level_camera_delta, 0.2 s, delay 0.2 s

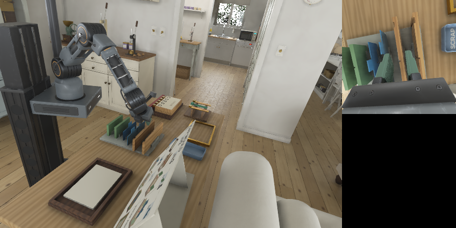R -72 490 855, 21 83 53, 93 -1 -36, 28. Base. Camera 615, 5 46 89, 99 -11 0

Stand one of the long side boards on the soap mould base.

R502549500500499501500 B500500500
